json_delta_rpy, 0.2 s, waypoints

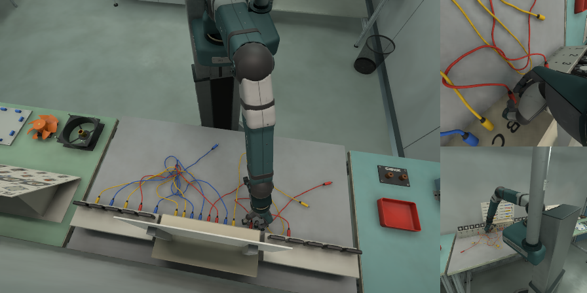R 704 -14 45, 33 -59 -74, 31 80 -50, 11, tips 18 28 106, 18 65 107, 6 43 74. Base. Camera 790 -132 943, -44 6 -90, 17 98 -1

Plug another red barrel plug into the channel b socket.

{"arm": {"position": {"x": 0.6, "y": -1.6, "z": -2.3}, "rotation": {"roll": 0.2, "pitch": -0.1, "yaw": 0.1}, "thumb": {"thumb_x": -0.3, "thumb_y": -0.1, "thumb_z": -0.1}, "index": {"index_x": 0.1, "index_y": -0.3, "index_z": -0.2}, "middle": {"middle_x": -0.1, "middle_y": -0.1, "middle_z": -0.5}}, "base": {"forward": 0.1, "left": 0.0, "turn_left": 0.0}}
